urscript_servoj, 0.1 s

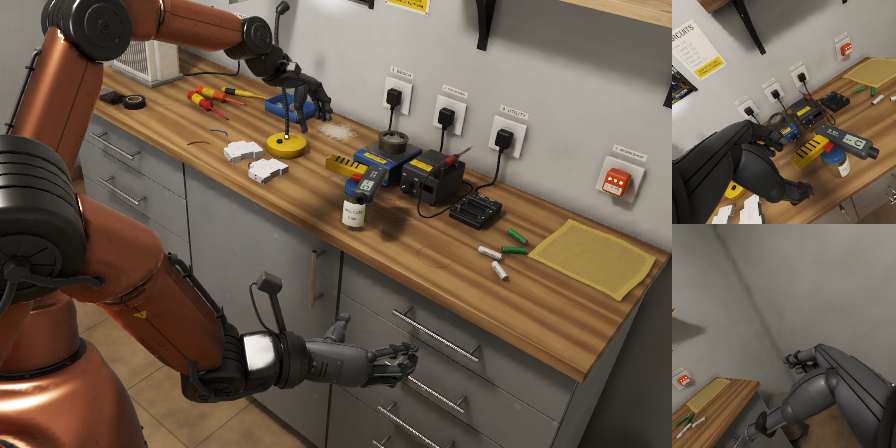R joints -36 29 -17 136 12 -56 64, 511 1 1098, 61 74 -28, 77 -63 1, 81, tips 13 -11 103, 17 86 105, 4 89 105, -11 90 102. L joints 41 16 -4 82 10 29 -3, 465 575 1117, 27 -22 -94, -67 -74 -2, 57, tips 13 -5 104, 18 -74 105, 4 -74 106, -10 -74 102. Torso joints 120. Camera 373 -574 1668, 11 82 -57, 99 -9 6
servoj([-0.6229, 0.5034, -0.3025, 2.3678, 0.2114, -0.9769, 1.1168]) # right
rq_move(0) # right
set_thumb([0.013, -0.011, 0.103]) # right
set_index([0.017, 0.086, 0.105]) # right
set_middle([0.004, 0.089, 0.105]) # right
set_ring([-0.011, 0.090, 0.102]) # right
servoj([0.7079, 0.2713, -0.0668, 1.4375, 0.1692, 0.5128, -0.0448]) # left
rq_move(76) # left
set_thumb([0.013, -0.005, 0.104]) # left
set_index([0.018, -0.074, 0.105]) # left
set_middle([0.004, -0.074, 0.106]) # left
set_ring([-0.010, -0.074, 0.102]) # left
set_torso([0.120])

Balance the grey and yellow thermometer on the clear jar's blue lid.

set_index([0.017, 0.090, 0.104]) # right
servoj([0.7074, 0.2070, -0.0691, 1.5009, 0.1669, 0.5180, -0.0475]) # left
set_thumb([0.013, -0.004, 0.104]) # left
